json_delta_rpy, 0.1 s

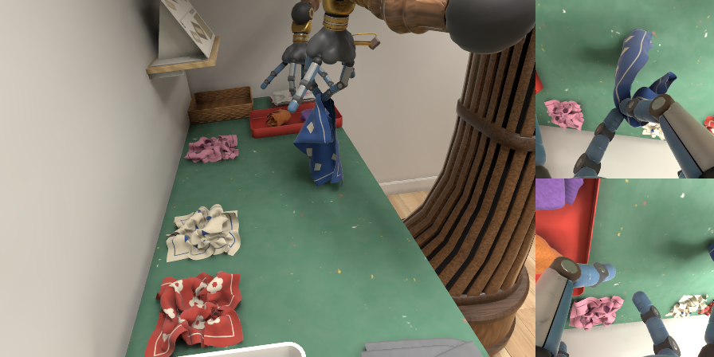R 544 -289 190, 17 30 -94, 46 82 35, 40, tips 0 -30 179, 146 0 157, 0 30 179, -146 0 157. L 520 111 309, 15 -15 -98, -70 69 -21, 0, tips 0 4 175, 146 0 157, 0 -15 175, -145 0 159. Base. Camera 705 1048 644, -1 -85 -52, -99 7 -10

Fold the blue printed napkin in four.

{"right": {"position": {"x": 0.3, "y": -0.3, "z": -0.3}}}
